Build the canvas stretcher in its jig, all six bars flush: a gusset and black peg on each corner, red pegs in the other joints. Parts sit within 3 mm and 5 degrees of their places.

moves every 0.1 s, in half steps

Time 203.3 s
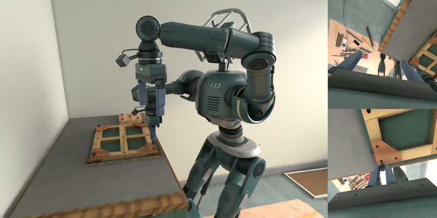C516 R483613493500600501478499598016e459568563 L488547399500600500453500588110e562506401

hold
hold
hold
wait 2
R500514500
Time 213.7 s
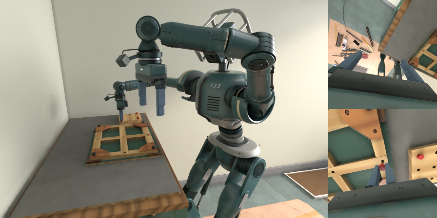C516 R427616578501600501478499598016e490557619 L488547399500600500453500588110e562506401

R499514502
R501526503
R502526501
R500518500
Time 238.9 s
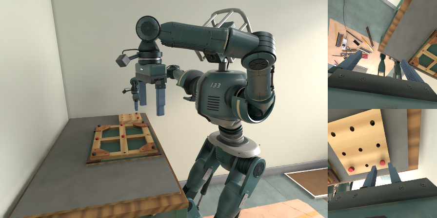C516 R444617642501600501478499598032e515544630 L488547399500600500453500588110e562506401

R500512500
R499524502
R499528502
R500526500e496512500
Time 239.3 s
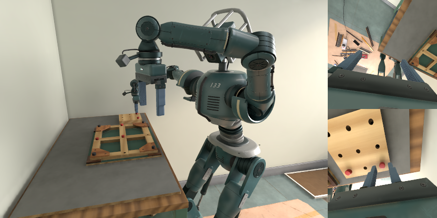C516 R443622642501600501478499598032e514545630 L488547399500600500453500588110e562506401

R500522500
R498518499
R500512500
hold
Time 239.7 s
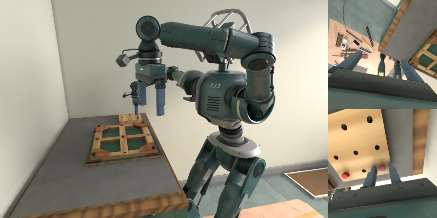C516 R443625642501600501478499598032e513547630 L488547399500600500453500588110e562506401

hold
hold
R500500500499500502468
hold
R500500500500500500500
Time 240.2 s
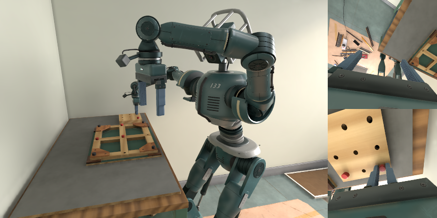C516 R444625642500600501478499598018e514546630 L488547399500600500453500588110e562506401

hold
hold
hold
R500494500
R500486500
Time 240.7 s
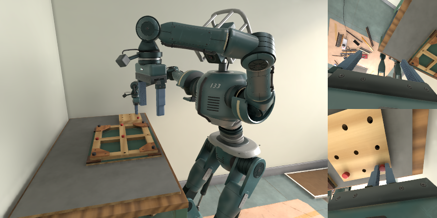C516 R443625642501600501478499598016e514546630 L488547399500600500453500588110e562506401

R500478500
R502474501
R502470496
R504464488
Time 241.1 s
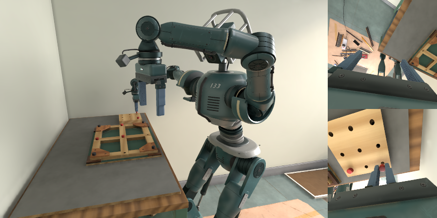C516 R444619642501600501478499598016e515545630 L488547399500600500453500588110e562506401

R507464472
R514472454
R519478431
R525484414e521492504
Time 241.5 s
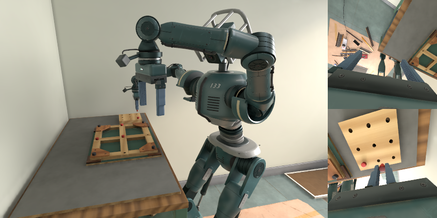C516 R447612630500600501478499598016e520542630 L488547399500600500453500588110e562506401

R529488403e521496504
R528490400498500499500
R528492400
R529494403
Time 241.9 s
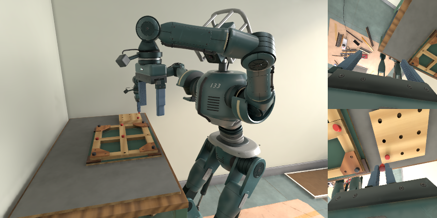C516 R453610608501600501478499598016e523541631 L488547399500600500453500588110e562506401

R530496401
R530498401
R529500403e476518499
R527502402
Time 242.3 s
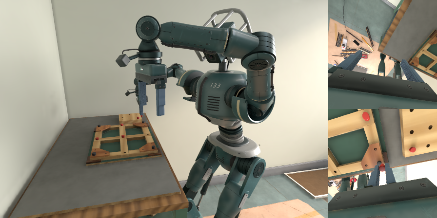C516 R459610587500600501478499598016e519542630 L488546399500600500453500588110e562506401

R527502402
R530504401
R527506402
R527510402
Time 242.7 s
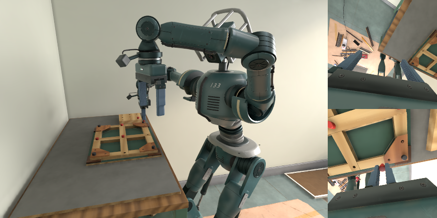C516 R465611565501600501478499598016e508547628 L488547399500600500453500588110e562506401

R527512402
R527514402
R527514411
R521514428
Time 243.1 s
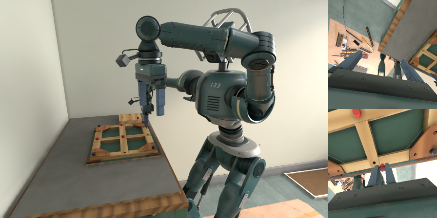C516 R470614546501600501478500598016e490558618 L488547399500600500453500588110e562506401

R513512451
R508508475
R503504490
hold
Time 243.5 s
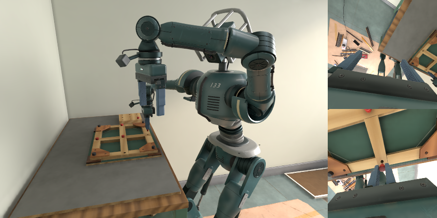C516 R472616539501600500478500598016e484563613 L488547399500600500453500588110e562506401

R500500500
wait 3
R500512500
R499526497
R499526497
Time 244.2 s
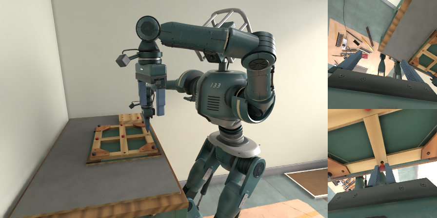C516 R472617539501600500478500598016e484564613 L488547399500600500453500588110e562506401

R500518500
R500514500
R500514500
hold
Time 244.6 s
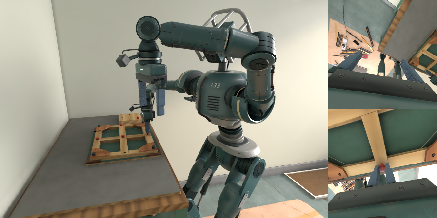C516 R472622539501600500478500598016e484565613 L488547399500600500453500588110e562506401

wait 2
R500500500
R500502500
R500506500
R500510500
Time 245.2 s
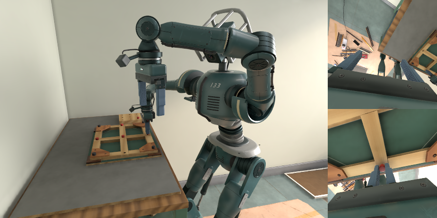C516 R472623539501600500478500598016e484565613 L488547399500600500453500588110e562506401

R500514500
R500514500
R500508500
hold
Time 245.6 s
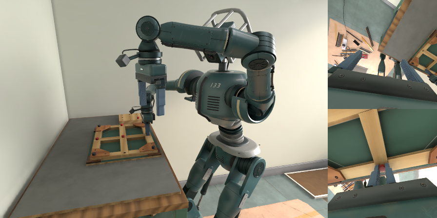C516 R472625539501600500478500598016e484566613 L488547399500600500453500588110e562506401

hold
R500502500500500500516
hold
hold
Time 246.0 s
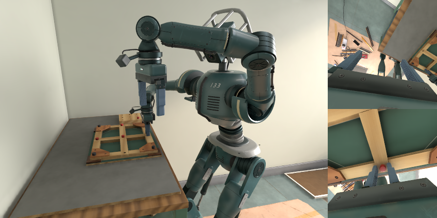C516 R472625539501600500478500598031e484566613 L488547399500600500453500588110e562506401

hold
hold
hold
R500492500
R500480500
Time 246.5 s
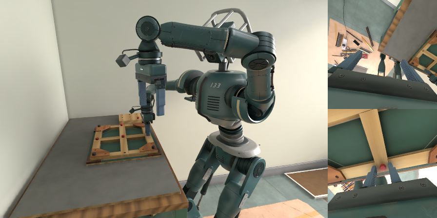C516 R472624539501600501478500598032e484565613 L488547399500600500453500588110e562506401

R497470510
R490470529
R484474555
R477478578
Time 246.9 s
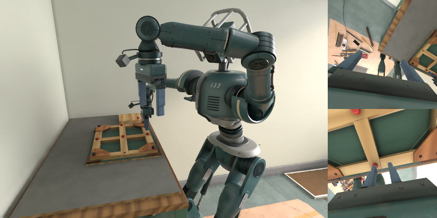C516 R470618545501600500478500598032e489560618 L488547399500600500453500588110e562506401

R472482591
R472486596
R472490596e573456532
R469494597
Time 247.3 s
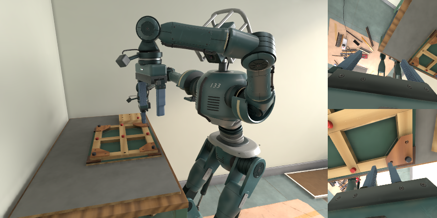C516 R464615566501600500478500598032e506548627 L488547399500600500453500588110e562506401

R469496597
R471498597
R472502596
R472506596
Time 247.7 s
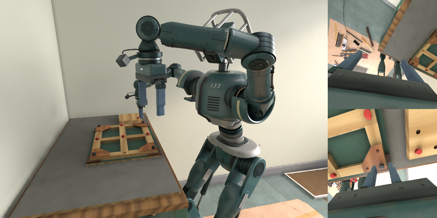C516 R457615590501600500478500598032e517541630 L488547399500600500453500588110e562506401

R469508597e522494504
R469508597e518498504
R474508588e508500502
R479508572e502502501
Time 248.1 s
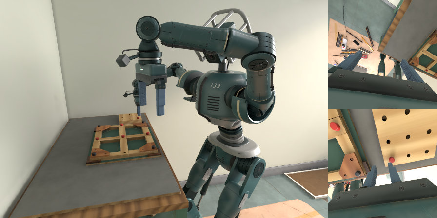C516 R451617610501600500478500598032e520540630 L488547399500600500453500588110e562506401

R484506550
R491504527
R496502512
hold
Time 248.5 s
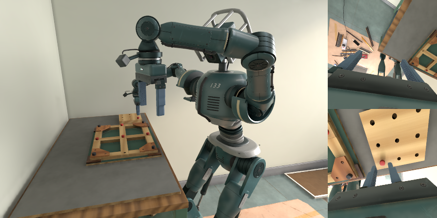C516 R450617616501600500478500598032e520541630 L488547399500600500453500588110e562506401

hold
hold
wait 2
R500512500
R500524500
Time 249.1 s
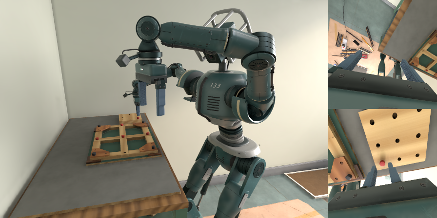C516 R450618615501600501478500598032e519541630 L488547399500600500453500588110e562506401

R498526499
R498524499
R500522500
R502520501
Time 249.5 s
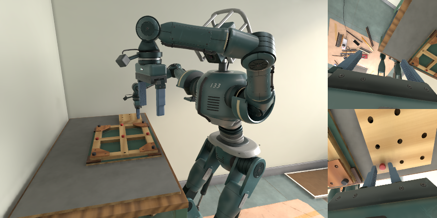C516 R450624615501600501478500598032e518542630 L488547399500600500453500588110e562506401

R500512500
hold
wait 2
R500500500500500500468
hold
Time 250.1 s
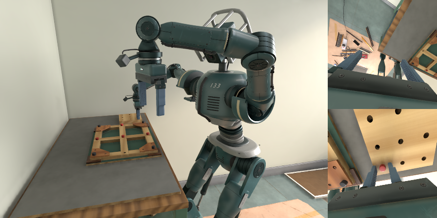C516 R450625615501600501478499598032e517542630 L488547399500600500453500588110e562506401

hold
hold
hold
hold
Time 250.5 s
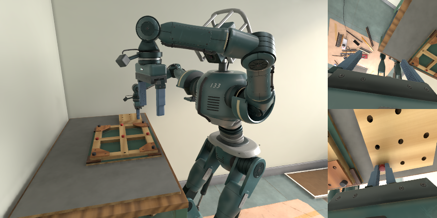C516 R450625615501600501478499598016e517542630 L488547399500600500453500588110e562506401

R500494500
R500486500
R500478500
R500474500
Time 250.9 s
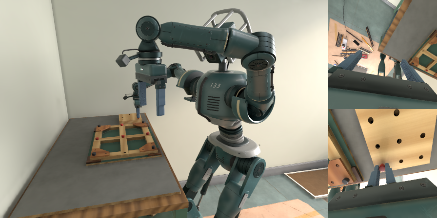C516 R450622615501600501478499598016e518541630 L488547399500600500453500588110e562506401

R500468496
R499464488
R499466470
R499472448
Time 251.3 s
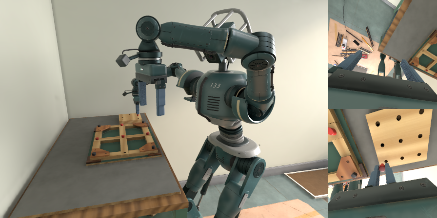C516 R449614611501600501478499598016e519540630 L488547399500600500453500588110e562506401

R501480427e483514498
R500486411
R499490399
R499492394
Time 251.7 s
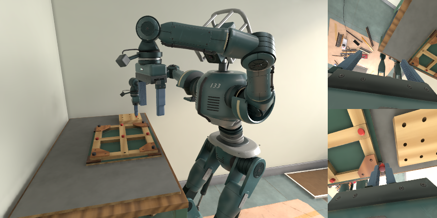C516 R449612594501600501478499598016e514544629 L488547399500600500453500588110e562506401

R498494396
R500494397
R500494397
R500496397
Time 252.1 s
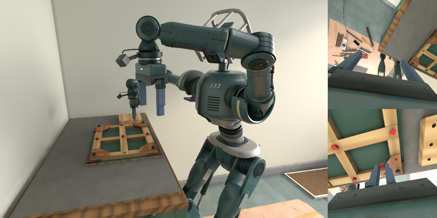C516 R449610571501600501478499598016e500552625 L488547399500600500453500588110e562506401

R500498397
R498498396
R498498396
R498500396e429538431
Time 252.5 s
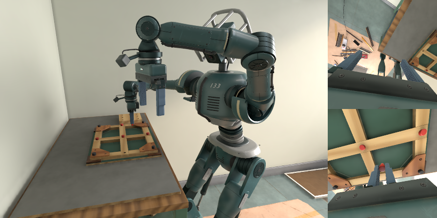C516 R449610548501600501478500598016e484563613 L488547399500600500453500588110e562506401

R500502397
R500504397
R500506397
R500506397
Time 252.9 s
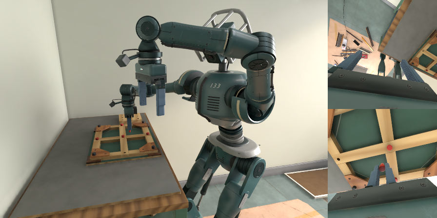C516 R449611522501600501478500598016e470570595 L488547399500600500453500588110e562506401

R498506396
R499508394
R501510395e469494406
R500512397e476490410
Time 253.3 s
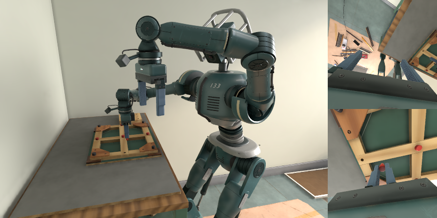C516 R449613502501600501478499598016e462572574 L488547399500600500453500588110e562506401

R499512408e484494416
R499514426e493504429
R499510448
R501508471
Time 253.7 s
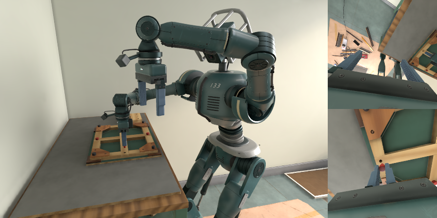C516 R449615486501600501478499598016e460572558 L488547399500600500453500588110e562506401

R501504489
hold
hold
R499500502
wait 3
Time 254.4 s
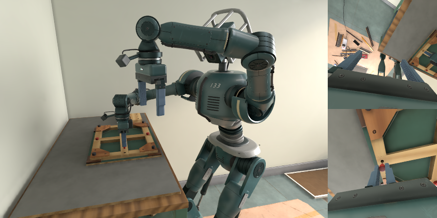C516 R449616484501600501478500598016e460573557 L488547399500600500453500588110e562506401

R498514499
R498526499
R500526500
R500516500
